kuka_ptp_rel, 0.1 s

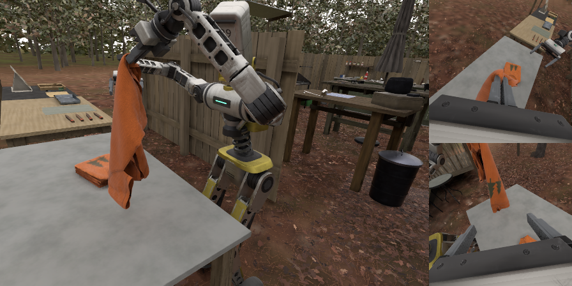R joints -7 105 18 104 157 -60 -62, 421 -267 1176, 31 81 -50, 93 -36 0, 110. L joints 106 36 -56 82 108 -80 -7, 502 82 1324, 37 -73 -58, -89 -45 0, 4. Torso joints 408. Base. Camera 733 772 1347, -57 -74 -35, -80 60 6

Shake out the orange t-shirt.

R: PTP_REL {A1 -0.04, A2 0.08, A3 0.05, A4 -0.04, A5 0.07, A6 0.00, A7 0.00}
L: PTP_REL {A1 -0.39, A2 0.21, A3 -0.54, A4 0.33, A5 -1.42, A6 0.85, A7 1.27}
L: GRIP(5.5)
